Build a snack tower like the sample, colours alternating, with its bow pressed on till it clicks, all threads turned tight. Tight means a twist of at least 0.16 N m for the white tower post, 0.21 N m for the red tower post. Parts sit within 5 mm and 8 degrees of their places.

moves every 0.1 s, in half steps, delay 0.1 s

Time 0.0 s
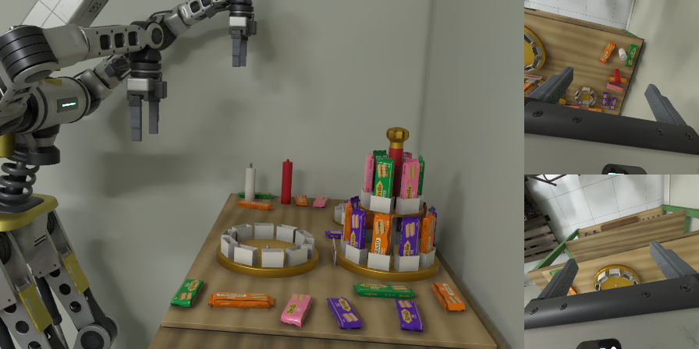C512 R438545557500600500510500600110e399502497 L484505648500600500510500600110e424484669

hold
R500494500 L500494500e500494500
R500482500e500482500 L500482500e500482500
R500466500e500466500 L500466500e501468497
R500452500e501458502 L500452500e502460490
R500450500e501456502 L500450500e500456487
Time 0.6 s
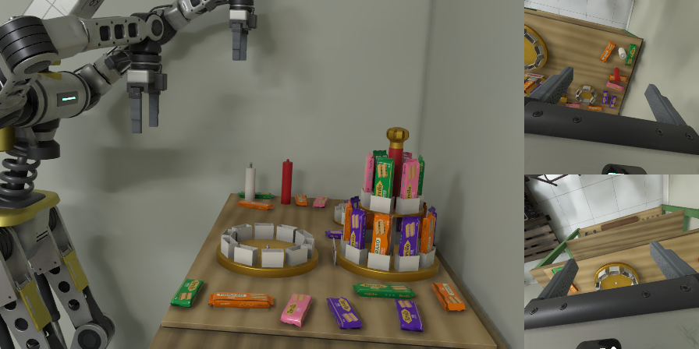C512 R438539557500600500510500600110e399498498 L484500648500600500510500600110e424480669

R500456500e500458500 L500456500e499458494
R500460500e500460500 L500460500e500460500
R500470500e499462498 L500470500e502462513
R500484500e501476497 L500484500e500472518
hold
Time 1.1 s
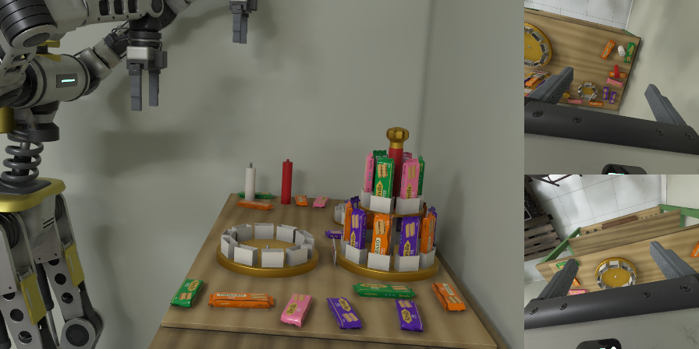C512 R438528557500600500510500600110e399486498 L484489648500600500510500600110e424469668

hold
hold
hold
L500500500
L502502499
L501508497501500502500
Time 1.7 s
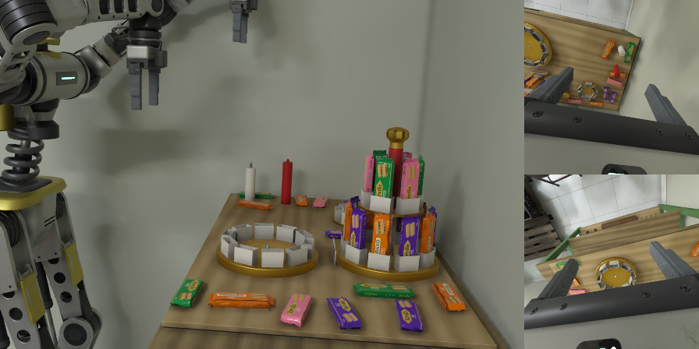C512 R438528557500600500510500600110e399485497 L484489648500600500510500600110e424468669

L501516493502502504500
L504528489503504505500
L504538485502504508500
L502546481502504510500
L500556478503506512500e523528498
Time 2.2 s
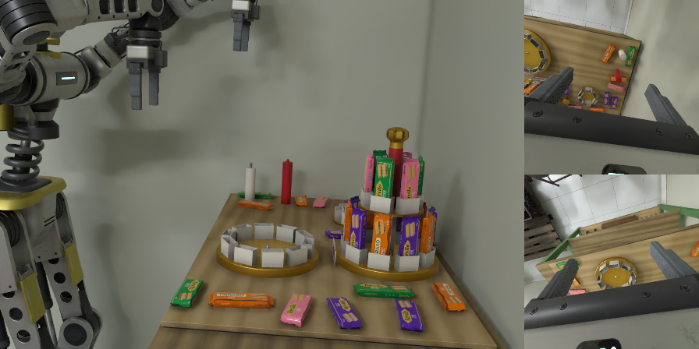C512 R438528557500600500510500600110e399485497 L485496645495600502512499599110e426470669

L500566471504508514500e526536494
L497574470505510515500e528540493
R500500500 L493580466503510516500e529544495
L487586464504512518500e528548493
L484592461504512518500e527554492
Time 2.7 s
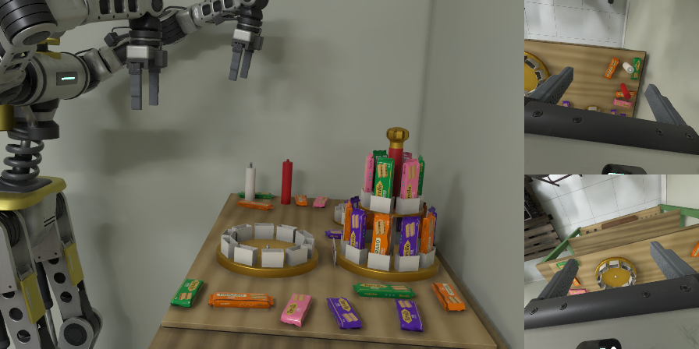C512 R438528557500600500510500600110e399485497 L484516637481598507521497598110e433480668

L478596457501514517500e527560496
L470600456500514518500e525564497
L464600457500514518500e524570495
L458600454500516518500e519576493
L450600451497516517500e515582495
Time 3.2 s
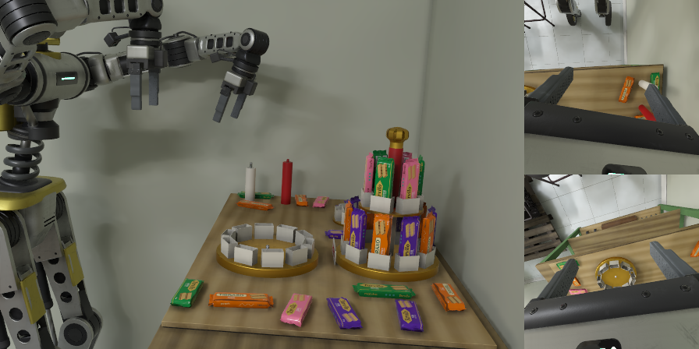C512 R438528557500600500510500600110e399485497 L476543625466593512534500594110e440497666

L443596450492514517500e512584497
L437590452490514516500e508588498
L431584453489512514500e503590496
L429578452487510515500e494596496
L427572453485508514500e486598498
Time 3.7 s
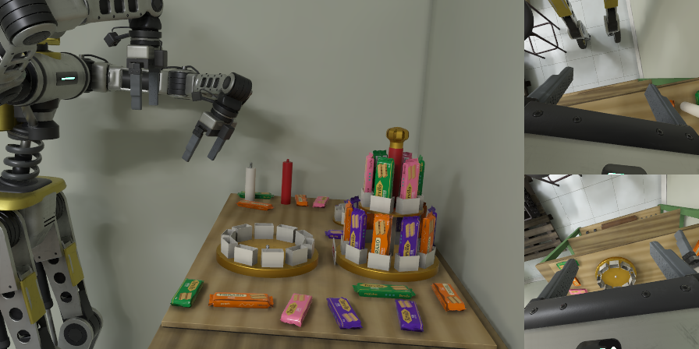C512 R438528557500600500510500600110e399485497 L459568611454588511546513588110e443520665

L425564454481504511500e480598500
L426554456480500509500e472598502
L427546459479496512500e463596502
L429538463478492510500e456594501
L435532466478488510500e449590504
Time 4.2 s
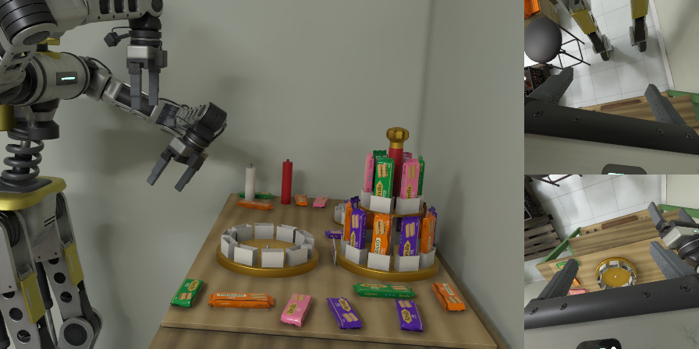C512 R438528557500600500510500600110e399485497 L438584599445583495544534583110e436547665

L442526470478484510500e442586503
L449520476480480509500e436582504
L454518482482474509500e428578507
L461516488484472508500e424570507
L467514496486468509500e419562507
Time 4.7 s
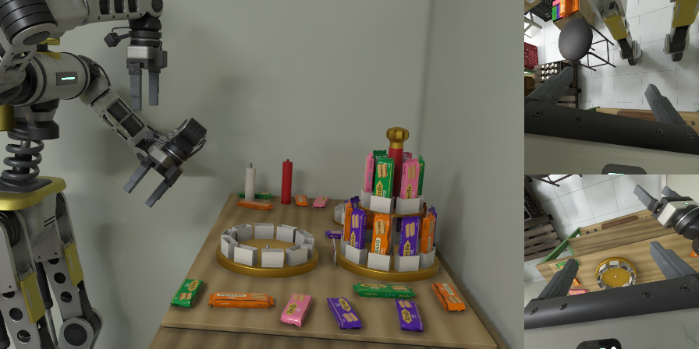C512 R438528557500600500510500600110e399486497 L424590593442575469524552582110e420571666

L472514502489466510500e416556509
L478516510492464511500e415550507
L483516515494462510500e413542508
L486518522498462510500e413534508
L487520528501462511500e413526508
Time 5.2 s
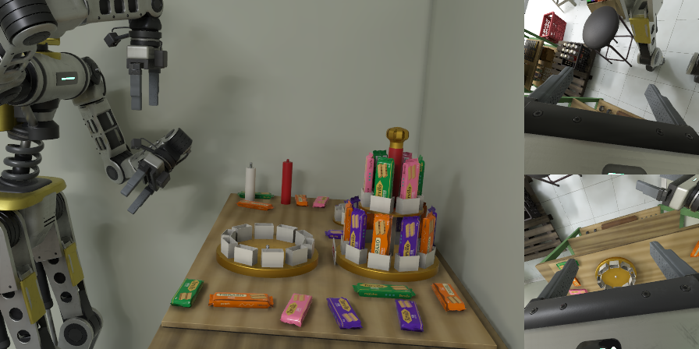C512 R438528557500600500510500600110e399486497 L418594595451566444491560579110e396585668

L487522533502462510500e415520507
L488524539506462508500e418514508
L487524544509464509500e422508508
L487524546511466508500e426502508
L487524546511468508500e430498507
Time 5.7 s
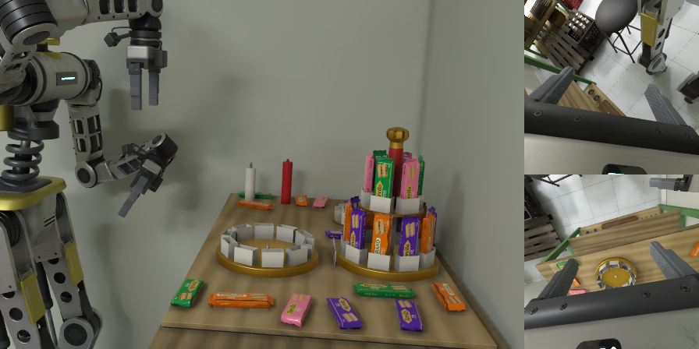C512 R438528557500600500510500600110e399486497 L414601606468566432458554573110e373590671

L485522547511470510500e435496507
L484520545513472509500e441494506
L484518545514474507500e445492506
L483516543512476506500e450490506
L484516541512480506500e456490505
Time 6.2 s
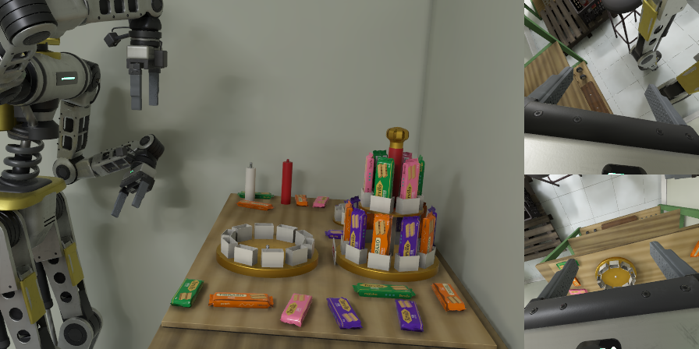C512 R438528557500600500510500600110e399485497 L410606619482572433435542563110e355589673

L486514535512482506500e464488504
L486510531511486504500e469490504
L488508526508488503500e475492503
L492506520506490504500e481494502
L493504514504494503500e487494500
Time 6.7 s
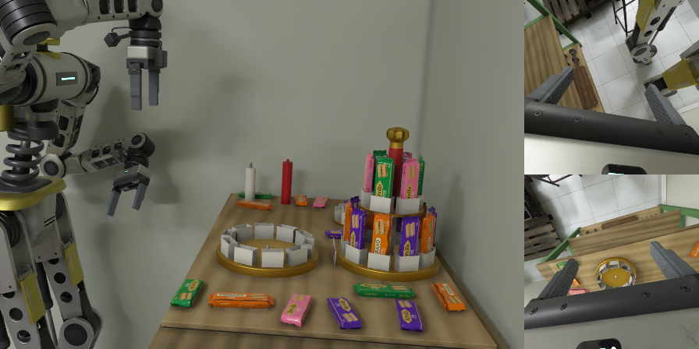C512 R438528557500600500510500600110e399486497 L406609627488577437424534556110e345586674

L495502509503498501500
hold
hold
hold
R506512508503504501460
R514528520504510505460
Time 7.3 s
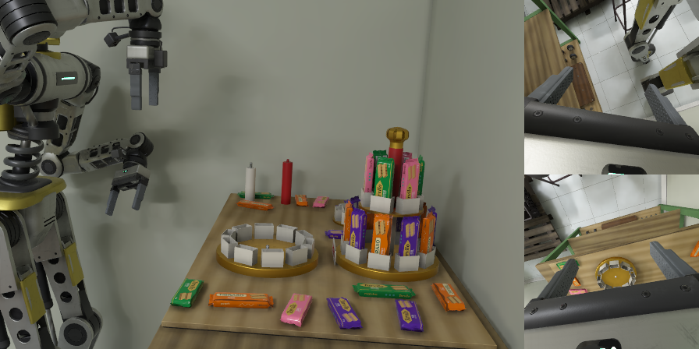C512 R438528557500600500510500600110e399485497 L405610629489578438423532555110e343585674

R529550537508520507460
R540568552511526508476
R544580561511530510500e551524538
R546586564512532512500e554528543
R545584563510532511500
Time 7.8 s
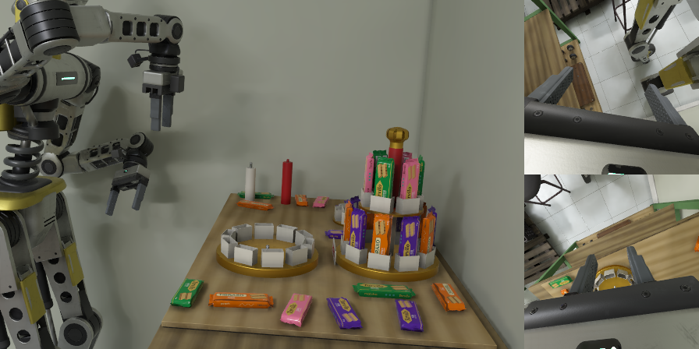C512 R446543568494599508529494596046e409490504 L406610629489578439423532555110e343585674

R543576557510530511500
R533556542508524507500
R521534525504514505500
R508516512503506501500
hold
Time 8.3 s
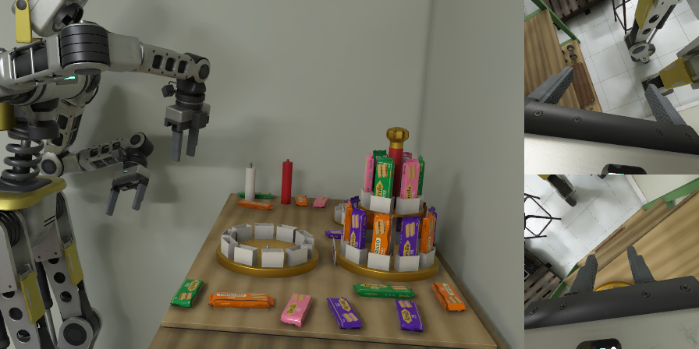C512 R456561581488598518551491585046e420499514 L406610629489578439423532555110e343585674

hold
R500498500
hold
hold
B500500496
B500500486
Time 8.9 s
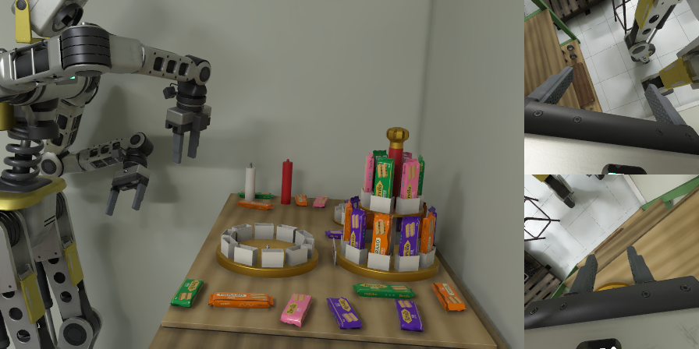C512 R456561582488598518552490585046e420499514 L405610629489578438423532555110e343585674

B500500471
R501500497 B500500457
B500500445
R499500498 B500500436
B500500431
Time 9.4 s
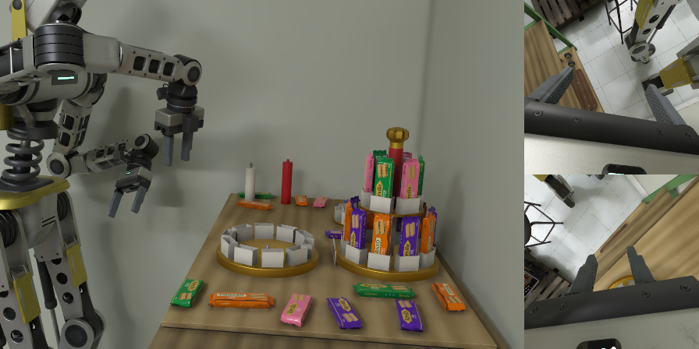C512 R452561568491598520562490578046e407499506 L408610622481578440431532564110e351585675

B500500430
B500500432
R500500500 B500500437
B500500445
B500500457
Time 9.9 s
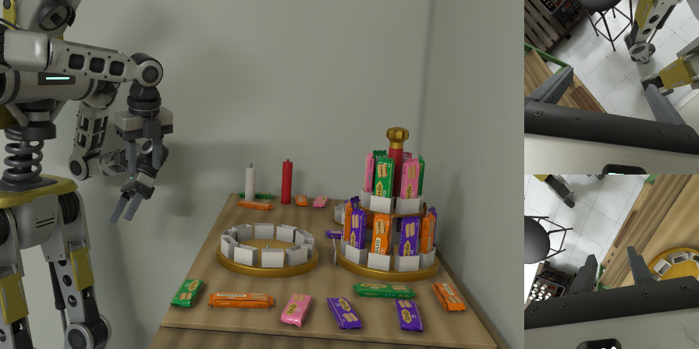C512 R438561543496598522580490559046e379499494 L409610607466578447450532580110e369585672

B500500471
R501500502 B500500486
R502500504 B505500497
B516500501
R504502498 B531500501
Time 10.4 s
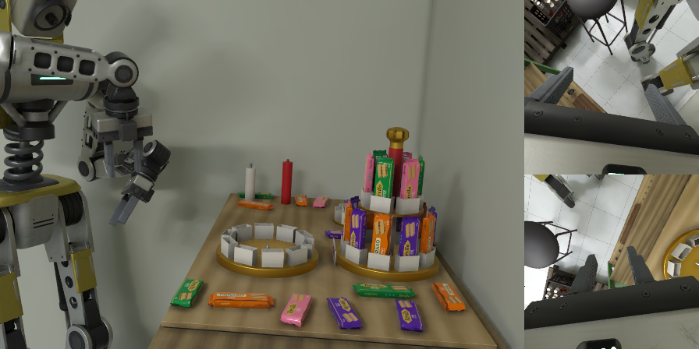C512 R432561535498598522585490551046e369499492 L409610601462578451458532585110e375585670

B544500500
B553500499
L502500499 B558500499
B559500499
B556500500
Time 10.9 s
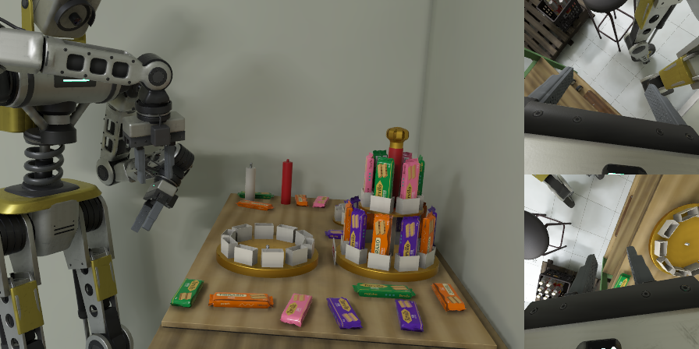C512 R453561522498598522585490551046e389499479 L430610587462578451458532584110e395585657

B549500500
B538500500
B525500500
B511500500
B502500503
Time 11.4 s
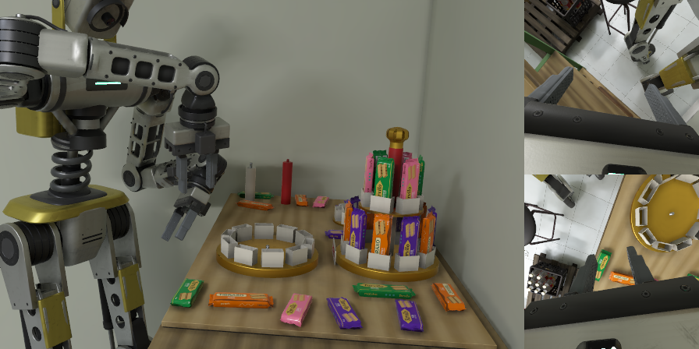C512 R473561508498598522585490551046e409499466 L451610574461578451457532585110e416585643

B499500511
B499500521
L503500501500498500500 B500500531
R501500502 L501500502 B500500539
B501500547
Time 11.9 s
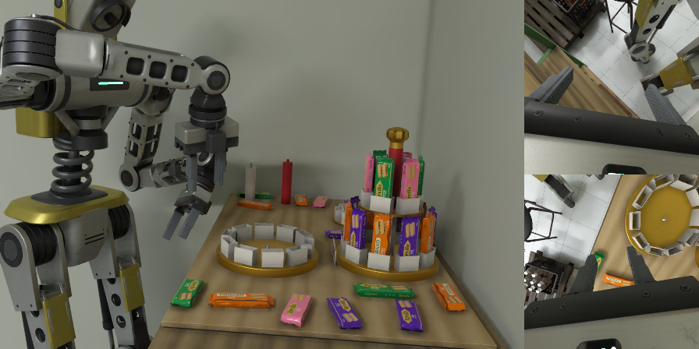C512 R477561513497598522582490556046e416499467 L451610577465578448452532582110e412585645

B501500555
B500500562
R501500502 B500500567
B500500572
B500500576
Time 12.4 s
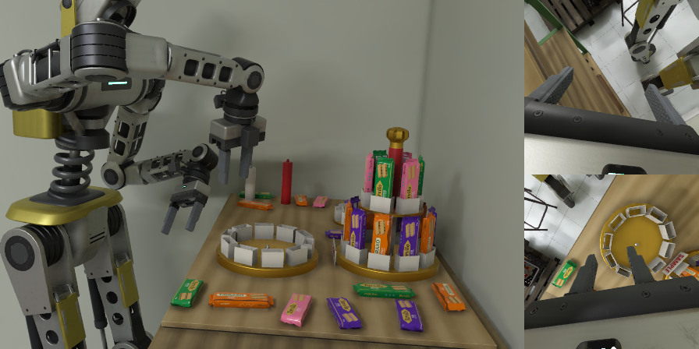C512 R490561534492598520568490573046e441499475 L450610590477578442435532569110e398585647

B500500578
B500500579
B500500580
B500500579
B500500577
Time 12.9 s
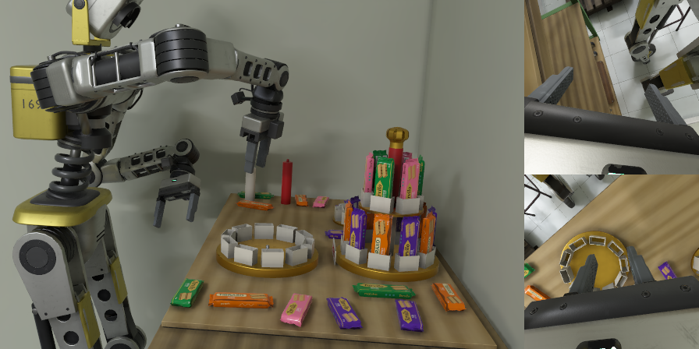C512 R500561565486598517544490590046e470499494 L445610607495578438418532547110e378585646

B500500574
B500500570
B500500564
B500500557
B500500550
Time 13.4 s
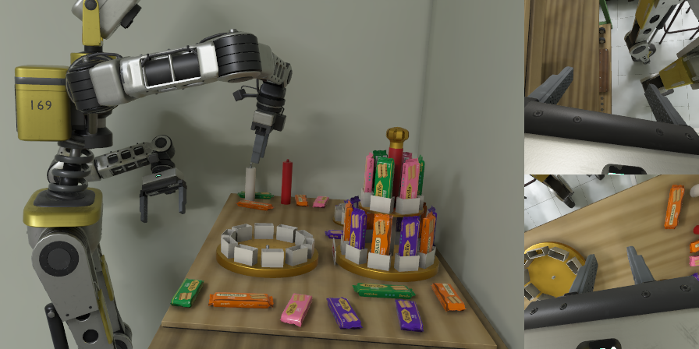C512 R500561595482598513517491598046e491499519 L435610621513578439408532523110e360585640

B500500543
R502500499 B500500535
B500500526
R501500497 B500500516
L501500497 B500500507
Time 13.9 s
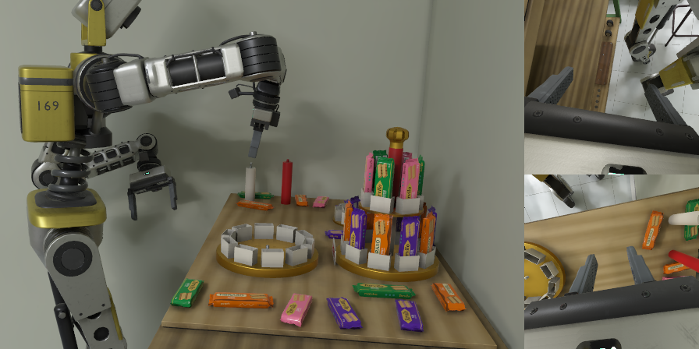C512 R496561611481598510502490600046e499499535 L429610627522578441406532508110e352585634

hold
hold
hold
hold
R501512511499504503500
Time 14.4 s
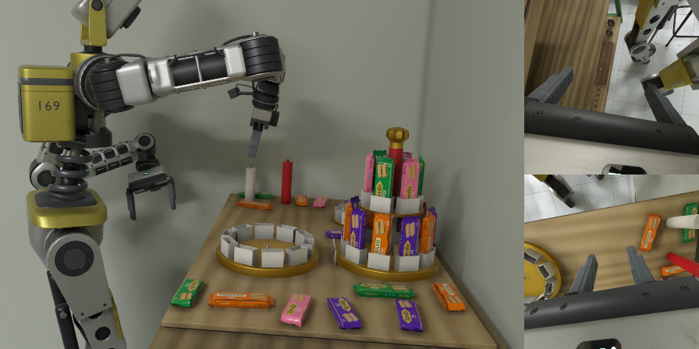C512 R496561612480598510501490600046e500499536 L428610627522578442406532507110e351585633

R504528527501510506500
R505550548501518511500
R506568568498524514500
R506580579497528517500
R508584582498530519500
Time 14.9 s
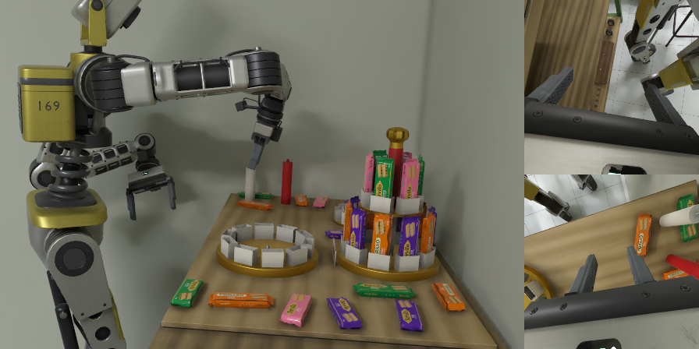C512 R497574625473595512517492598046e500506546 L428610627522578442406532507110e351585633

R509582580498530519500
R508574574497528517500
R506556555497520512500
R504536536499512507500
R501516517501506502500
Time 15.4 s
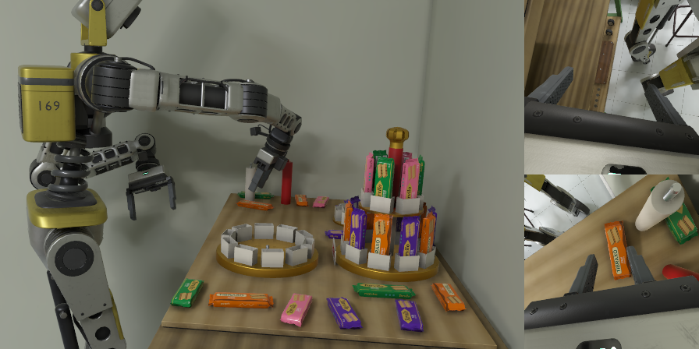C512 R499592643462591517540500592046e494524568 L428610627522578442406532507110e351585633

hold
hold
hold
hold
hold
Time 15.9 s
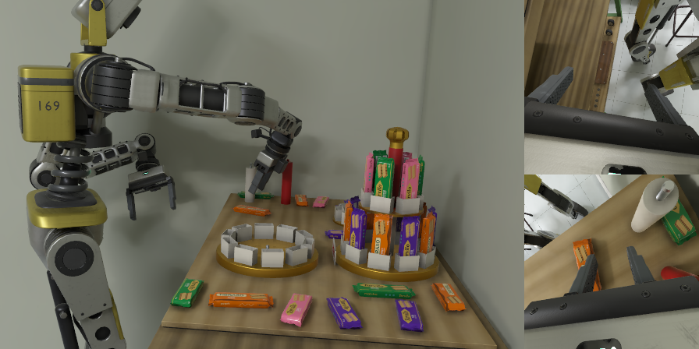C512 R499594644462591518541500591046e493526570 L428610627522578442406532507110e351585633

R499500489
R498500472
R497498451
R492498437
R494500445e522484443
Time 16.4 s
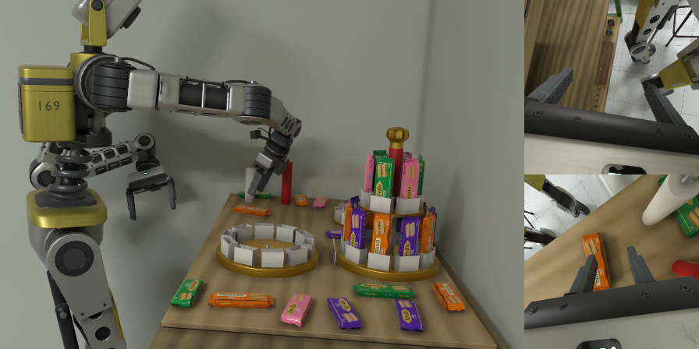C512 R499593636462591518541499591046e496525563 L428610627522578442406532507110e351585633

R495502462498500501500
R499500483
R499500494
hold
hold
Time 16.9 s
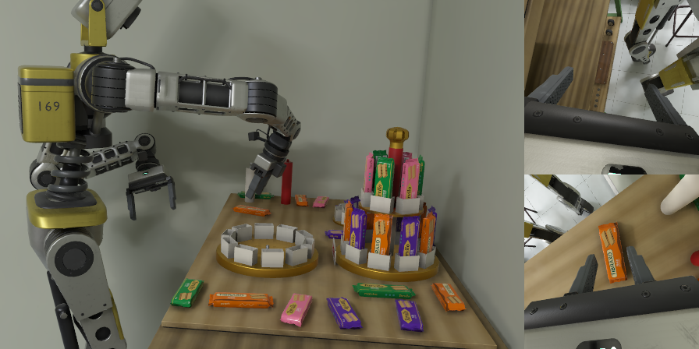C512 R498594629462591517541500591046e499522554 L428610627522578442406532507110e351585633

R500512500
R500526500
R499538498500502500500
R499542498
R500538500
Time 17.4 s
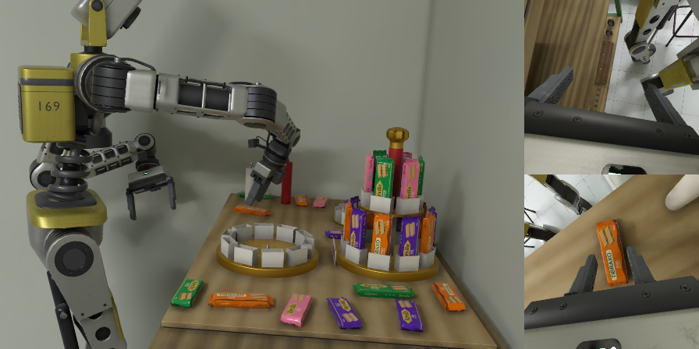C512 R498600629462591517542500591046e499525554 L428610627522578442406532507110e351585633

R499528503
R498516501
hold
hold
R502500499500500500497
R502500499500500500496
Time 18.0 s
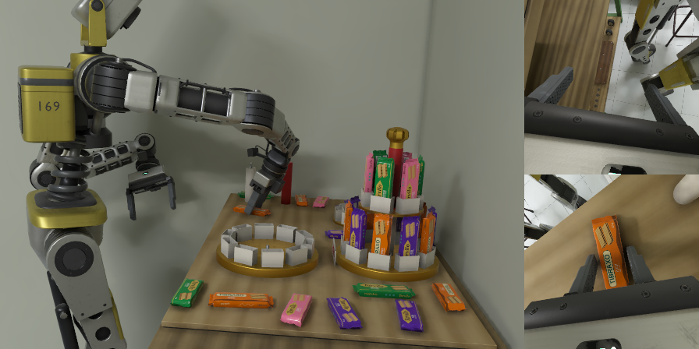C512 R497605629462591518542500591046e498529556 L428610627522578442406532507110e351585633

hold
R499500498500500500497
hold
R500500500500500500497
hold
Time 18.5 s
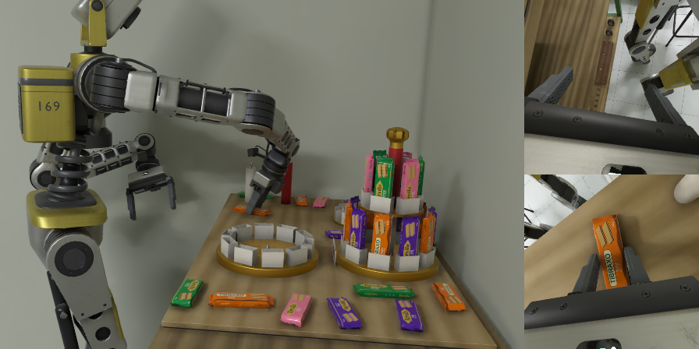C512 R498605629462591518542500591039e498529555 L428610627522578442406532507110e351585633

R500500500500500500497
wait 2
R500496500
R500482500
R501464497500504500500
R504446476499516498500
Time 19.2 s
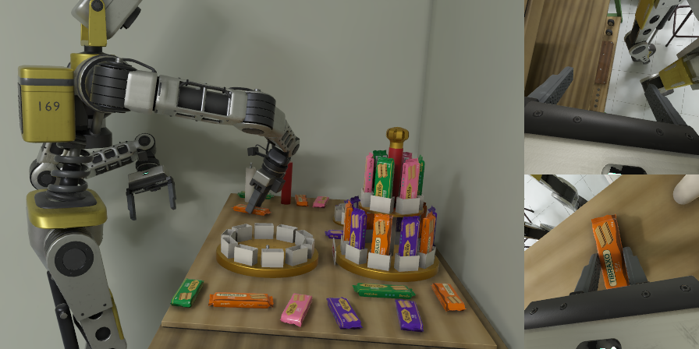C512 R497603629462591518542500591035e498528555 L428610627522578442406532507110e351585633

R508440447496532495500
R513456421493548494500e516440399
R516478404493560494500e505444389
R517488397494566496500
R515488396494568496500
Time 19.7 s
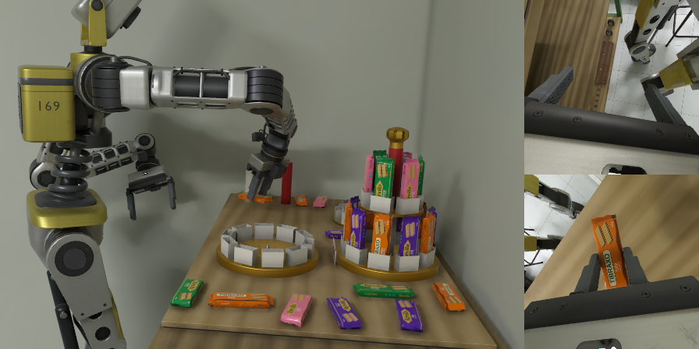C512 R500592613474593525571501570035e502514533 L428610627522578442406532507110e351585633

R515486396495568498500
R517486395496568500500
R517490392496568502500e452504385
R517490392498570501500
R520492393498570501500
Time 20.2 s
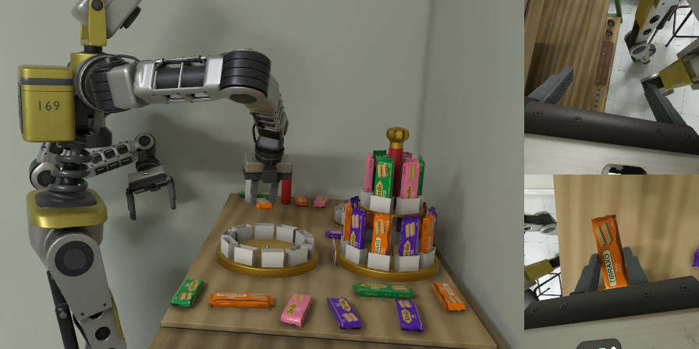C512 R505588584495595532599501513035e493508501 L428610627522578442406532507110e351585633

R519492391498568501500e423528404
R520494389498568501500e418536411
R522496388501566502500
R524498387500566500500
R522500388499566498500
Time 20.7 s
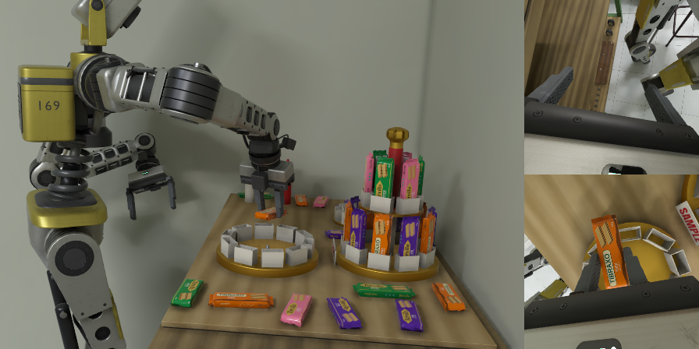C512 R510586553515595529587502450035e471515475 L428609627522578442406532507110e351585633

R521504386501564497500e411528458
R522506383502562495500e413532466
R524508382501562493500e419530474
R522514383501560493500
R519526391502552490500
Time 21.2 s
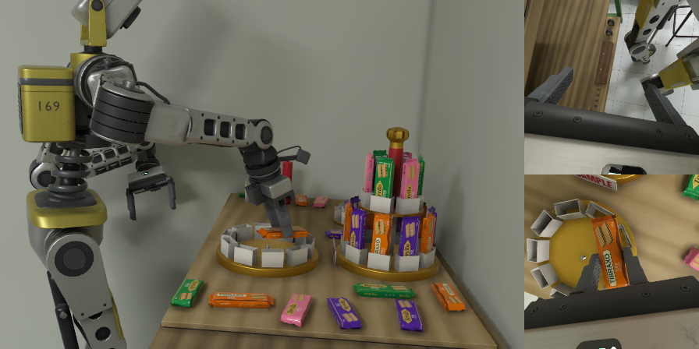C512 R516587521533593516542501409035e447523464 L428610627522578442406532507110e351585633

R519538405500544491500
R511542439499528494500
R506538475498512496500e497504499
R502524495
R500506500500500500500
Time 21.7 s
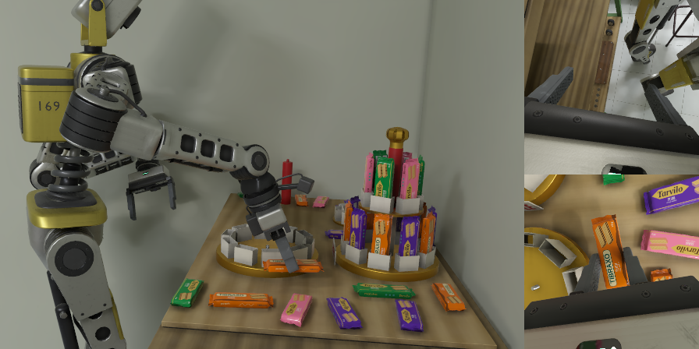C512 R520597501542591504510500400035e438525463 L428610627522578442406532507110e351585633

hold
hold
R501514502
R501528502e521482501
R500534500e525474501
